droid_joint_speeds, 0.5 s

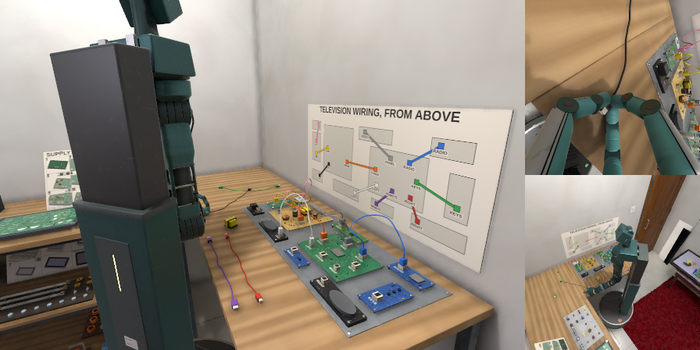R joints -56 -13 129 -28 -82 138, 373 113 821, 57 -51 -64, -34 -86 38, 4, tips 0 -12 151, 5 3 150, -12 7 152. Torso joints 619. Base. Camera -535 -575 1294, 87 39 -28, 40 -92 -5

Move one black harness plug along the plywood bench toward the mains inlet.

[-0.02, 0.01, -0.01, -0.01, -0.01, 0.01, 1.00, 0.000, -0.052, 0.037, 0.000, 0.000, 0.000, -0.066, 0.040, 0.060, 0.000, 0.000, 0.000, 0.000]
